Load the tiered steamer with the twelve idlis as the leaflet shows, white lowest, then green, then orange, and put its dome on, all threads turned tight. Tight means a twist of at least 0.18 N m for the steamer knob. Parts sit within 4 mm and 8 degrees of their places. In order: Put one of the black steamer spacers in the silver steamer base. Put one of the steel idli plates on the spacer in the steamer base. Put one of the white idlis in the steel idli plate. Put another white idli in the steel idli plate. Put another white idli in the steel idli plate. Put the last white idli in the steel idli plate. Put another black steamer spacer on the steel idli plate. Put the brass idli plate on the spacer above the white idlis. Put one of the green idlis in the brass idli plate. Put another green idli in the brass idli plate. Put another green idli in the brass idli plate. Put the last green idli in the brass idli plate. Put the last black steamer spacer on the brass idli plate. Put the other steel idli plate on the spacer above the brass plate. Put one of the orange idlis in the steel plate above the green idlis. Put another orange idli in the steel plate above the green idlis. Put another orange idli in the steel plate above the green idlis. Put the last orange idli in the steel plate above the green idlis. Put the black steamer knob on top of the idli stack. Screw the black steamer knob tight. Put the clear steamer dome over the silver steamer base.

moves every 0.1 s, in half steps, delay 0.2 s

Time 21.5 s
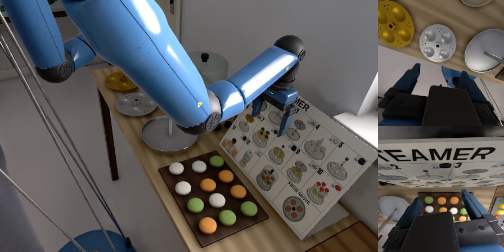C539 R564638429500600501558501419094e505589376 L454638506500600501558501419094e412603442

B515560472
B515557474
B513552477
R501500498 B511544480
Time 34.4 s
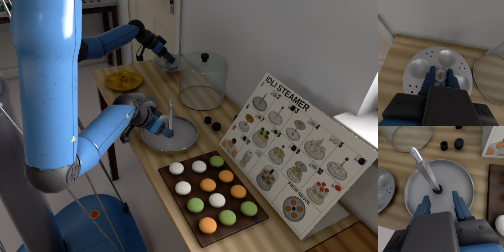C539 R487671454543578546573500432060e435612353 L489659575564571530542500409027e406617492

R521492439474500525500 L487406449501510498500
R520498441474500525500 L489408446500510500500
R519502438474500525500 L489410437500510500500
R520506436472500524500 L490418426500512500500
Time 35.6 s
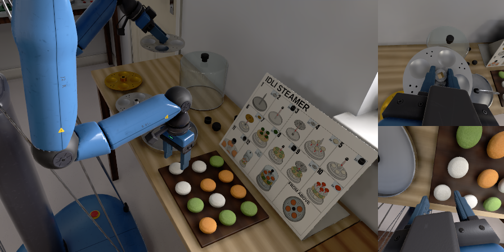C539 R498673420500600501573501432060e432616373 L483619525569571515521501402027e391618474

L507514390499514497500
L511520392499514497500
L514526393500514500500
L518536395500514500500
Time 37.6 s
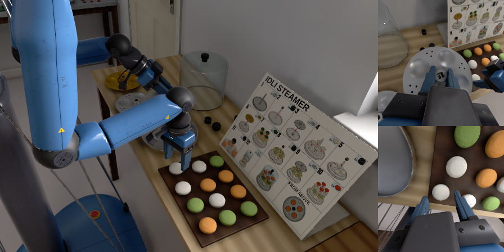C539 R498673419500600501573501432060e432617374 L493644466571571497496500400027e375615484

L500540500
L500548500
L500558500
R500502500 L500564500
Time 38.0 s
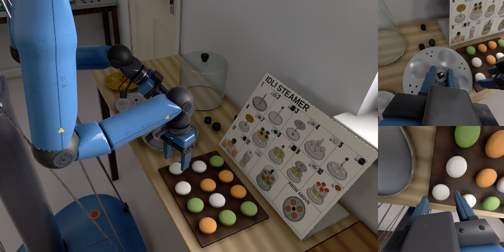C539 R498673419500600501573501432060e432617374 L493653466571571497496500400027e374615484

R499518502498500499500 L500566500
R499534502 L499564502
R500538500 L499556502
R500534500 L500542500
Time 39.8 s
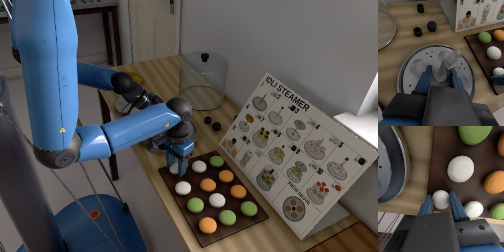C539 R498682420500600500573500432040e433617374 L493674466571571497496500400042e375615484

R523442522 L453460524499502502500
R539438539 L455462547501502503500
R552442552 L477480574500502504500
R557452561 L501498594501504507500
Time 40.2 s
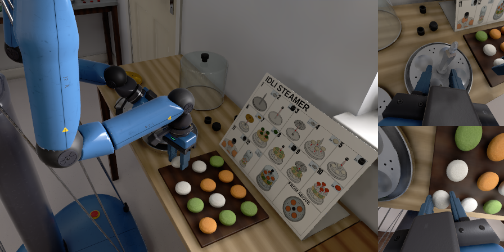C539 R500674422500600500573500431039e435617375 L486668468570571497496500400046e368613485

R549464573 L512506602501504507500
R537472583 L512508602502504505500
R520480590 L508506602502506505500
R505490594 L503508604503506508500
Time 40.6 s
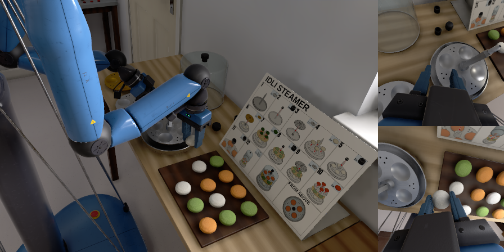C539 R512662438500600500573500431039e453618389 L484666489567574495493499400046e370614470

R489502595 L494508604503504508500
R476510591 L484508601503504508500
R461520584 L470508597503504508500
R451528576 L457508592502504510500
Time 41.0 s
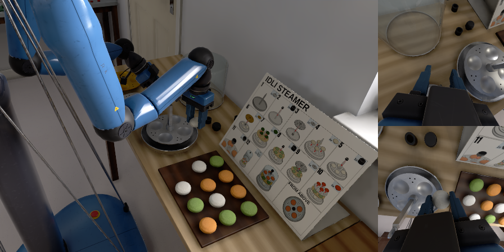C539 R512661458500600499573499431039e460615400 L483668512563577493488500401046e384617469

R444534564 L443508585502506510500
R442534554 L433508578503506508500
R452528539 L425508570503504508500
R466520524502498501500 L420508563502504510500
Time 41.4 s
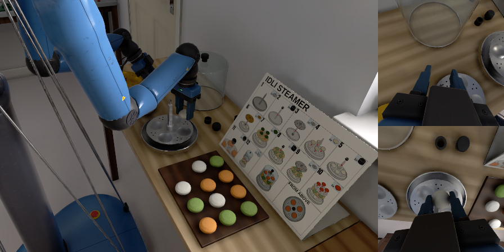C539 R503667473500600499573499431039e460614405 L475669530559581491485500401046e391618472

R483510512 L416508559502504510500
R496502505502500501500 L414508558503504508500
L415508556502504510500
L421508553502504510500
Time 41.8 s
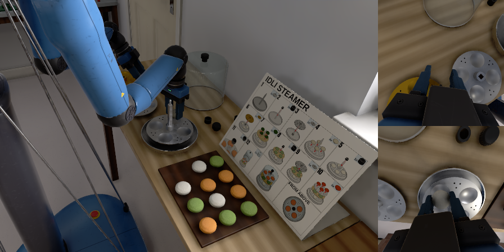C539 R495671479500600500573500432039e459614408 L455671545554584490481500402046e396618477

L437506543
L457504528500502504500
L478504514
L494502504501500503500
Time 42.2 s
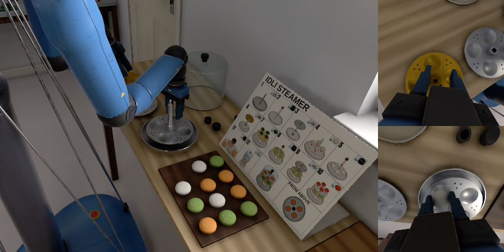C539 R495671479500600500573500432039e459614407 L439672555550586489478500402046e398618483

hold
hold
R499512497
R499524497
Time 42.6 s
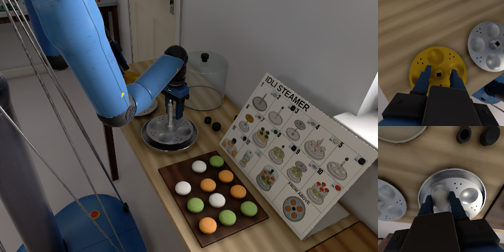C539 R495671479500600500573500432039e459614407 L437672557549586489478500402046e398618484

R499524497
R500520500500500500517
R500512500
hold
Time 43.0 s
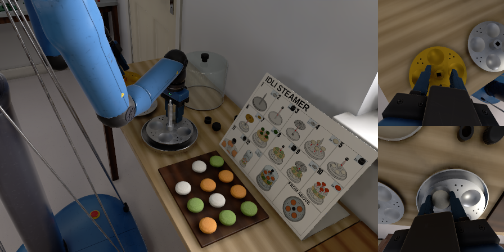C539 R495676478500600500573500432039e459614407 L437672557549587489478500402046e398618484

hold
hold
hold
R500496500
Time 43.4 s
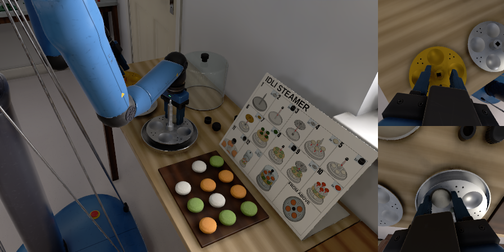C539 R495677479500600500573500432056e459614407 L437673557549587489478500402046e398618484

R501478498
R508460493501502498503
R528454476501504498500
R549458455504508497500
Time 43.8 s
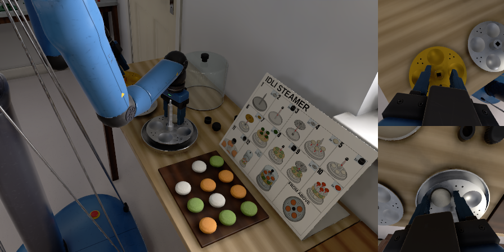C539 R495673478500600500573500432056e458614407 L437673557549587489478500402046e398618484

R559470438504510497500
R559480429504510497500
R552488421503512495500
R543494416503512495500
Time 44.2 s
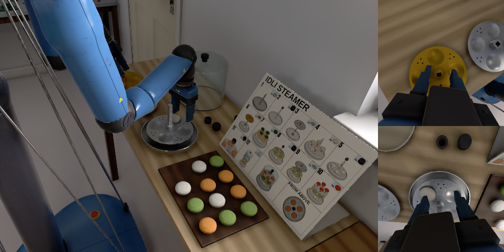C539 R506666468502600503569501428059e459616400 L437673557549587489478500402046e398618484

R534500412503510495500
R529506409503510495500
R521514408503512495500
R512520408503512495500
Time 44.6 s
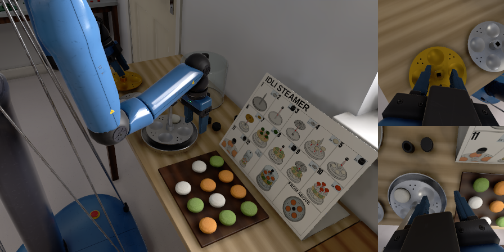C539 R515665449506600506563501422059e454618390 L437673557549587489478500402046e398618484

R503526412503510495500
R497530420501510494500
R494526439500508496500
R494520462499506497500
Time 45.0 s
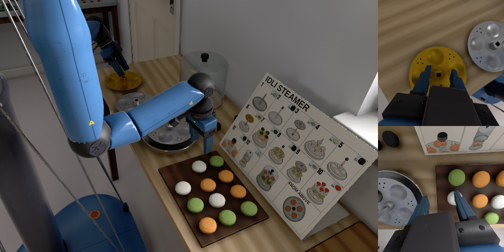C539 R518669430510599508556501417059e443618382 L437672556549587489478500402046e398618484

R496510480
hold
R500500500
hold
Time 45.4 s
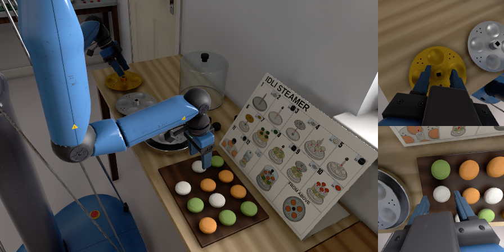C539 R517673422512599507553500415059e440618380 L437672556549587489478500402046e398618484

R500504500
R500518500
R500534500
R501538503503498499500
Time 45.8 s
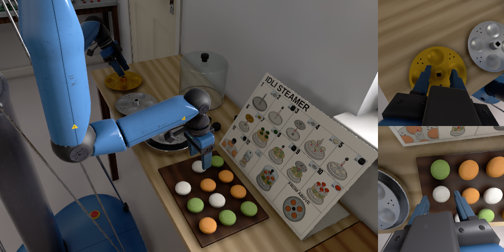C539 R517674422512599507553500415059e440618380 L437672557549587489478500402046e398618484

R501532503
R500518500
hold
hold
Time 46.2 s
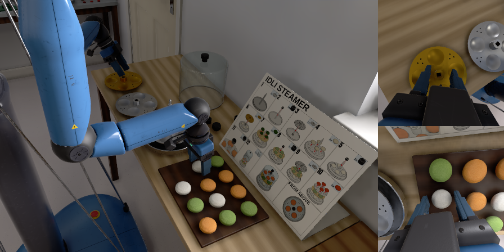C539 R517681423512599508554501416059e440618380 L437673557549587489478500402046e398618484

R498500499500500500479
hold
hold
hold
hold
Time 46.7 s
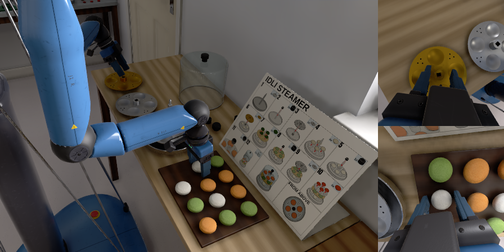C539 R517682423512599508554501416059e440618380 L437673557549587489478500402046e398618484

hold
hold
hold
R500494500
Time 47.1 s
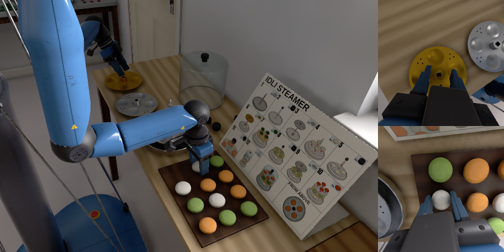C539 R517682423512599508554501416042e440618380 L437672557549587489478500402046e398618484

R500474500
R497452501
R484436510
R464436523
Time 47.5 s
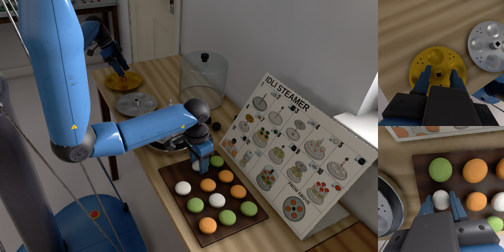C539 R517678423512599508554501416039e439618379 L437673557549587489478500402046e398618484

R438456536
R419480547
R411494554
R410500556
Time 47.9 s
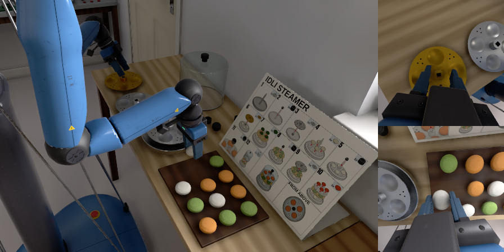C539 R509667427512599508554500416039e437617377 L437673557549587489478500402046e398618484

R415502561
R422504569
R434510581
R447514590499502502500
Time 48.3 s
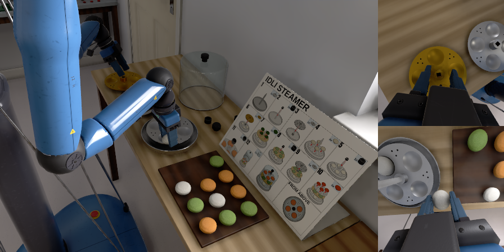C539 R490666439513599508554500416039e437617370 L437672556549587489478500402046e398618484

R471514595
R489516595
R501514576
R506510552
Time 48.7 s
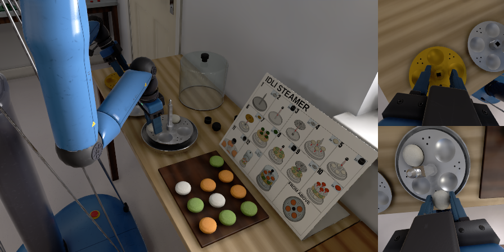C539 R478669460512599507553499415039e446618383 L437672557549587489478500402046e398618484

R505504527
hold
R500500500
hold
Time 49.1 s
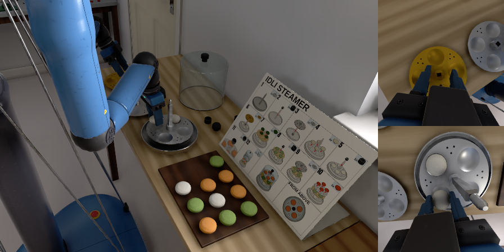C539 R479671470512599507553499415039e448618389 L437673557549587489478500402046e398618484

R500502500
R500512500
R501522498
R501524498
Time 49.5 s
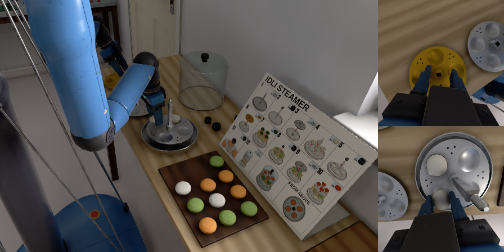C539 R479671470512599507553500415039e448618389 L437673557549587489478500402046e398618484

R500520500500500500517
hold
R500502500
hold
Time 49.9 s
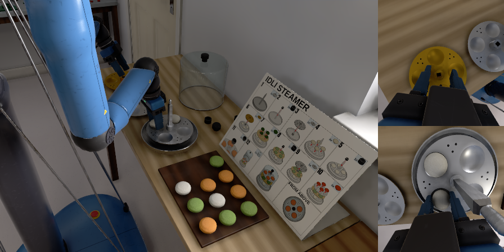C539 R479676470512599507553500415039e448618389 L437672557549587489478500402046e398618484

hold
hold
R500496500500500500503
R500474500
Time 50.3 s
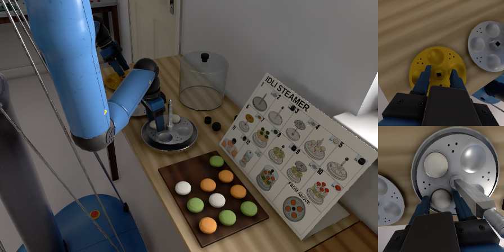C539 R479676470512599507553500415056e448618389 L437673557549587489478500402046e398618484

R500450496500502500500
R510444471499512502500
R523452440498524504500
R531472415498530504500
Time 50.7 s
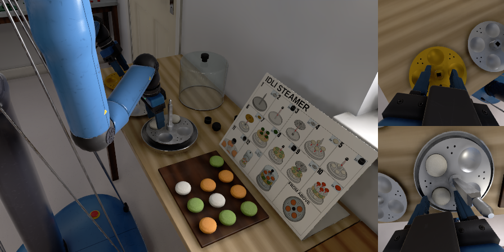C539 R479669469512599507551500414059e448618388 L437673557549587489478500402046e398618484

R535490401498532504500
R539498397498534504500
R541502398498534504500
R542504400498534504500
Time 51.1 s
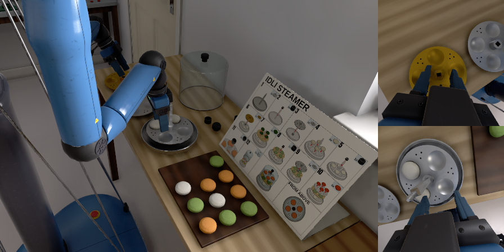C539 R485664453510599504534501406059e444618379 L437673557549587489478500402046e398618484

R548506401498534504500
R554510404498534504500
R557512406498534504500
R560516409498534504500
